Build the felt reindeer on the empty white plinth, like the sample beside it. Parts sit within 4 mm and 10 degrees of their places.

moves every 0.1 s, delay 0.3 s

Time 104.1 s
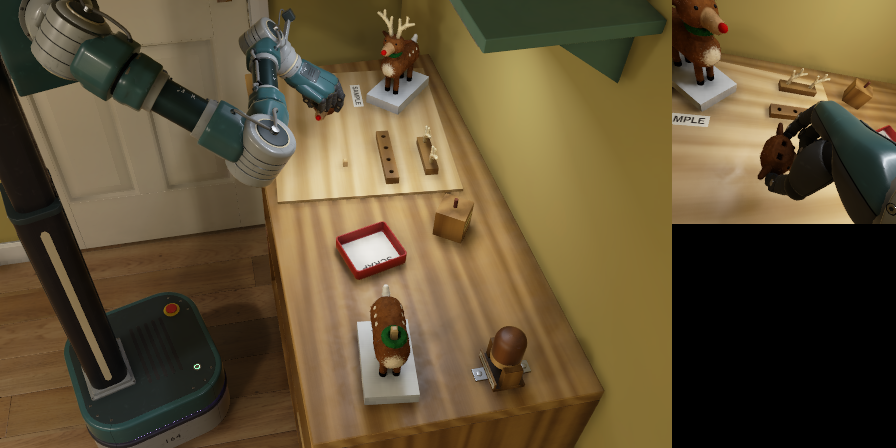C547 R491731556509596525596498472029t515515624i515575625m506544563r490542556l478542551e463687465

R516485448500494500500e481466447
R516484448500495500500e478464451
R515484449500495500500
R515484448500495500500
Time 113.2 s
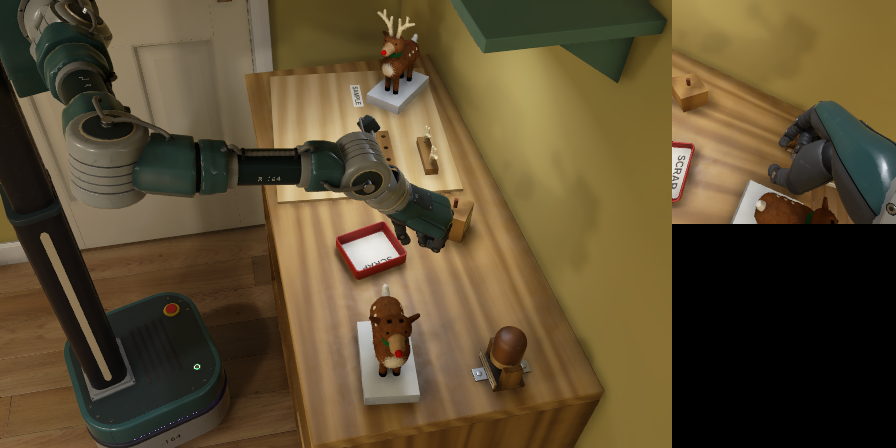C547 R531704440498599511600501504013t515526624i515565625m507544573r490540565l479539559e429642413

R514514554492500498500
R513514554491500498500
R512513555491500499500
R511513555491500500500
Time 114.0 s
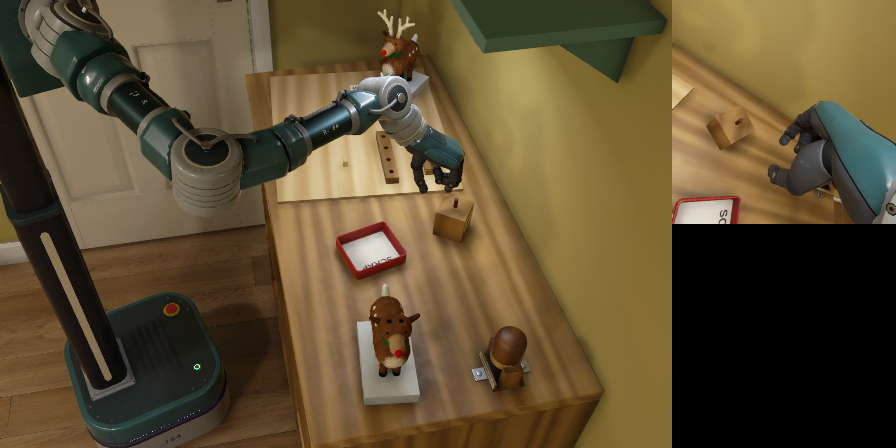C547 R543716482501599487600500504017t515525624i515569625m507544574r490540566l479539560e455665436

R505510556491500500500
R504509557491500500500
R503509557491500500500
R501509556492500500500
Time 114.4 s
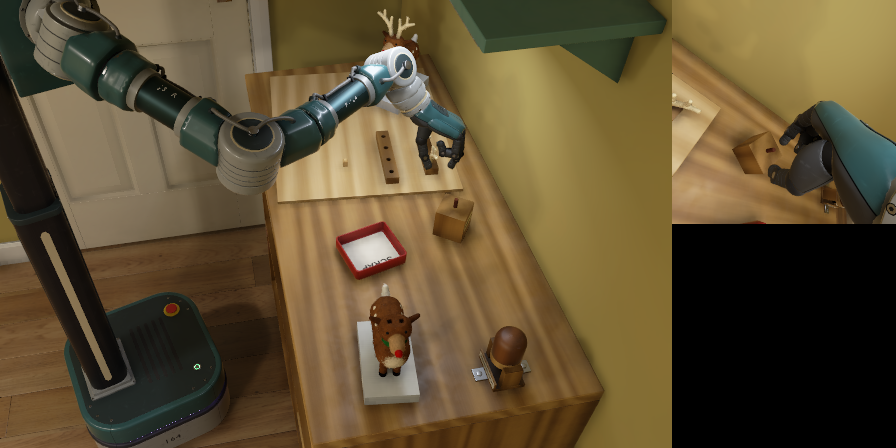C547 R547720504501597475600500504017t515525624i515569625m507544574r490540566l479539560e466671456

R499509552493500500500
R498509545494500500500
R497510534496500500500e502501540
R497513522497500499500e500501528
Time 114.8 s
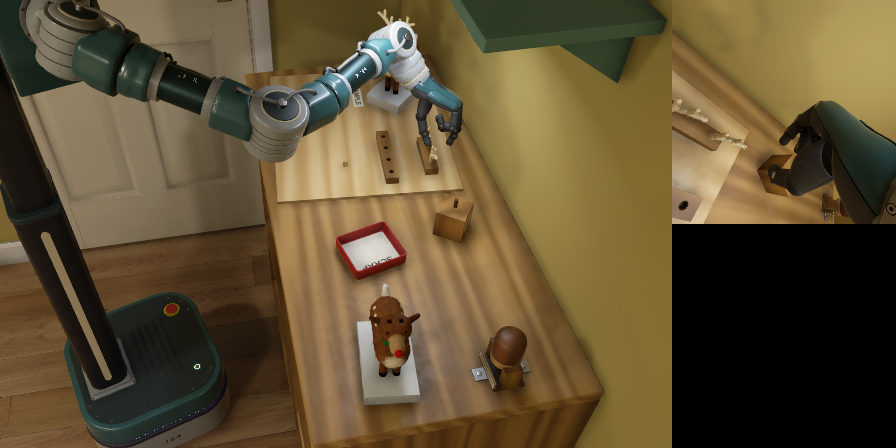C547 R548724527500593464600501504017t515525624i515569625m507544574r490540566l479539560e471674480

R497512511
R498506505
hold
hold
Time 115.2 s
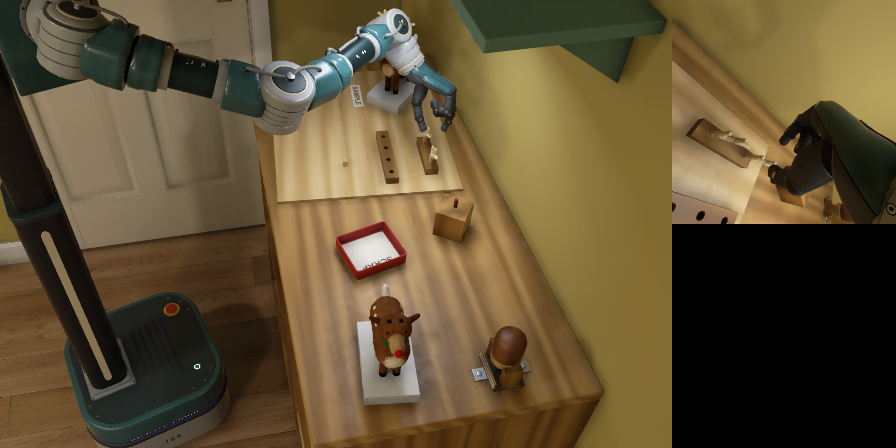C547 R548729539501591458600501504017t515525624i515569625m507544574r490540566l479539560e472675492

hold
R499510494t500504500i500496500
R499521487500499500500
R500526484t500504500i500496500
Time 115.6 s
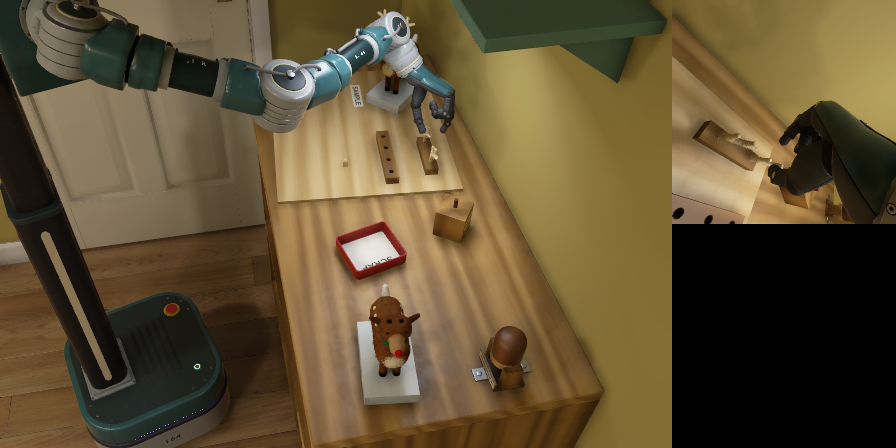C547 R548730539501591458600501504017t515525624i515569625m507544574r490540566l479539560e471675493

R500521487t500503500i500496500
R499515492t500503500i500496500
R498510495t500503500i500496500
R498504497500500499500t500503500i500496500
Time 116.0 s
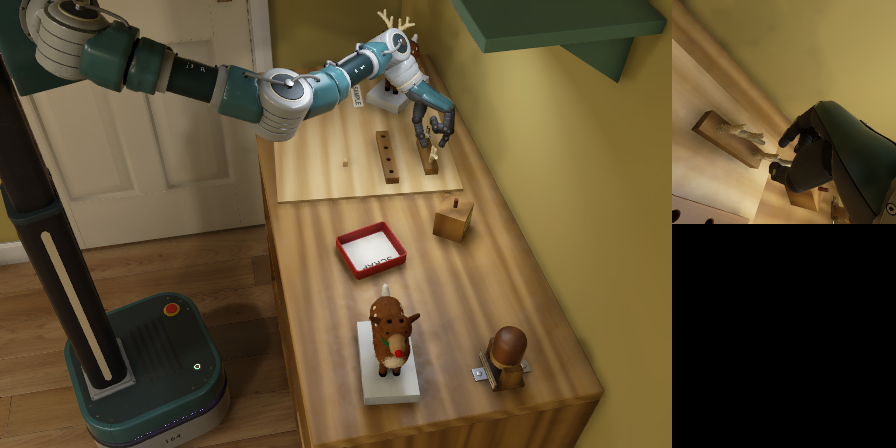C547 R548739534501591458600501505010t515529624i516564625m507544574r490540566l479539560e470679490

Rt500503500i500495500
R499499500t500503500
Rt500503500i501495500
Rt500503500i501495500
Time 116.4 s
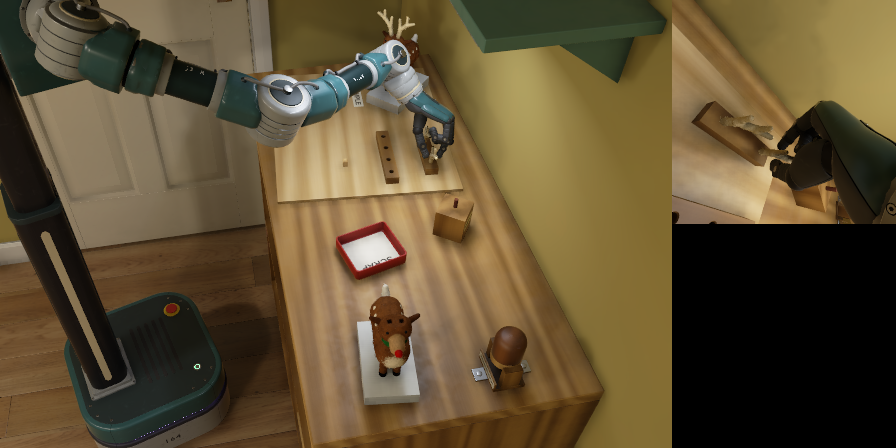C547 R548742533502591458600500505004t515533624i516559625m507544574r490540566l479539560e470680488

Rt500504500i501495500
Rt500501500i500498499
Rt500505498i500494497m500500498r500500498l500500499
Rt500508497i501491496m500500497r500500497l501500497
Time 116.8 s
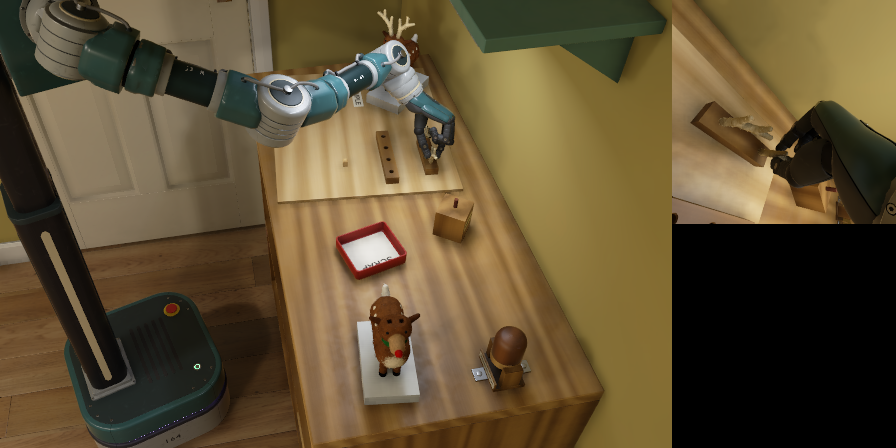C547 R549742533502591458600500505000t515535624i516555626m507544574r490540566l479539560e470680489

Ri501492497m500500497
Rt501508498m500500497r500500497l501501497
Rm500500497r500500497
Rm500500497r500500497l500500498
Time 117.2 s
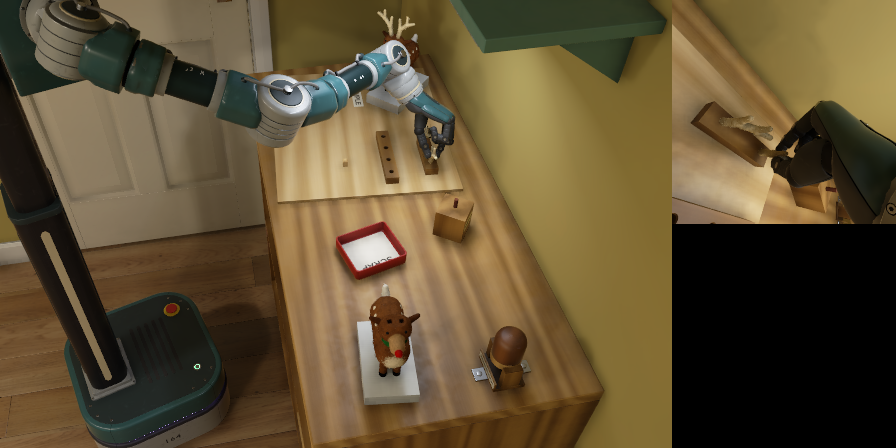C547 R549742533502591458600500505000t515536624i516554625m507544572r490540564l479539557e470680489

Rm500500497r500500497l500500498
hold
R498499500m500500497r500501497l500501498
hold
R498499499m500500497l500501498
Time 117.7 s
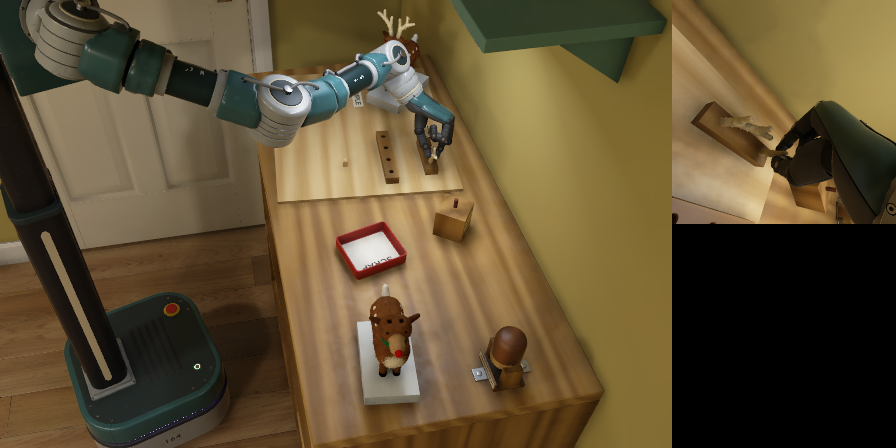C547 R549742533502591458600500505000t515536624i516554625m507544567r490540559l479540554e470680489

Rm500500497r499501498l500501498
hold
hold
Rm500501499r500502499
R499498501
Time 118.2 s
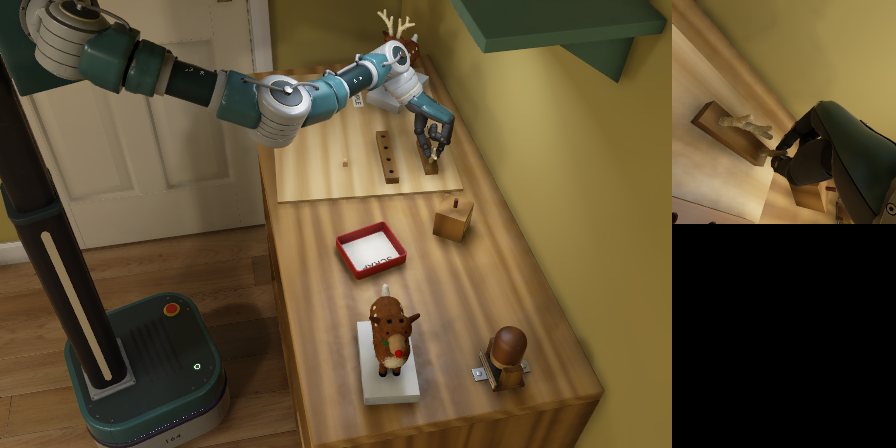C547 R549742532502591458600500505000t516536624i516555625m507544564r490541557l478542551e470680488

hold
R499497501
R499495501
R499493501
R498493501
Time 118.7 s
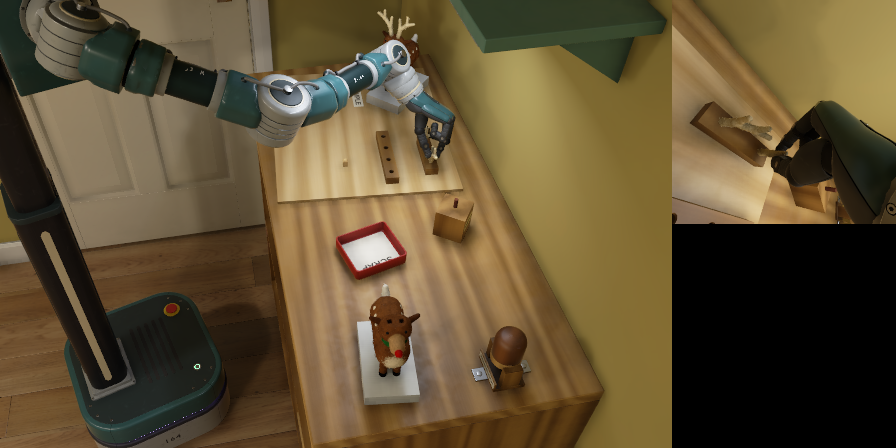C547 R549741532502591458600500505000t516536624i516554625m507545562r490543556l478542551e470680489

R498493500
R499493500
R499492500
R498494500
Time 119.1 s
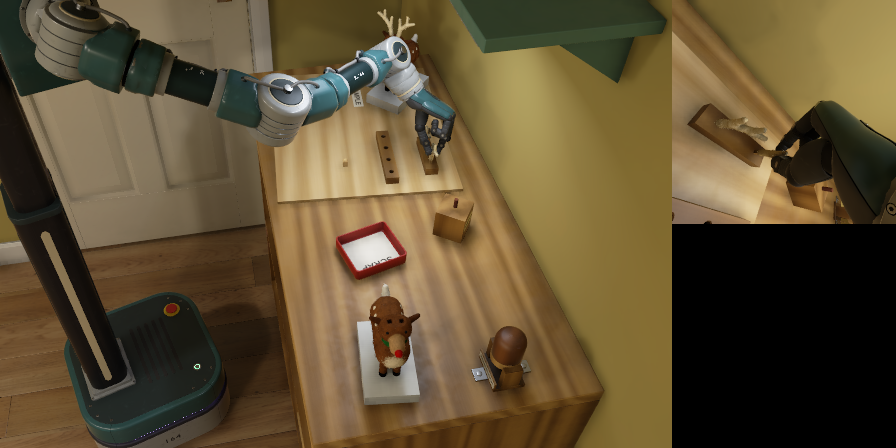C547 R549739533502591458600500505000t515536624i516554625m507545562r490543556l478542551e470679488

R498496500
hold
hold
R500490497500498500500
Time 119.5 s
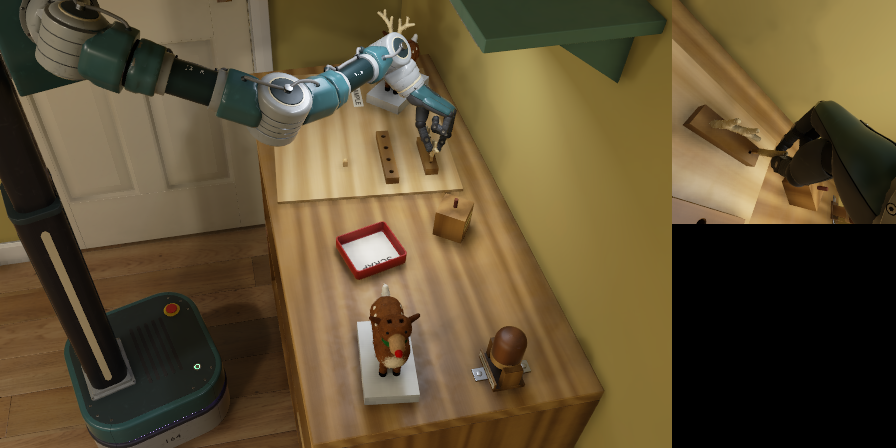C547 R549737532502591458600500505000t515536624i516554625m507545562r490543556l478542551e470679488

R502481490500496500500
R506474476500492501500
R507474463501489502500e500486459
R508475454502486503500e497483451
R507477450502484505500
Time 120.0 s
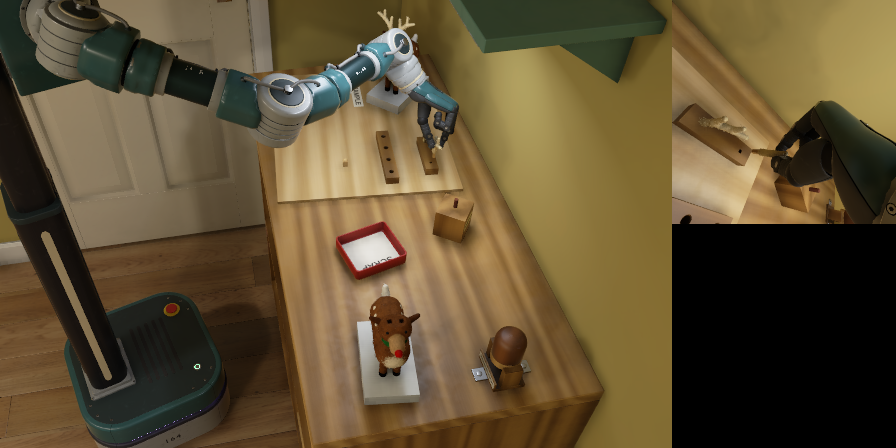C547 R550731529503591458599501510000t515536624i516554625m507545562r490543556l478542551e471676482

R505479449502483506500
R502481449502483506500
R499483450501482506500
R497484450501482505500
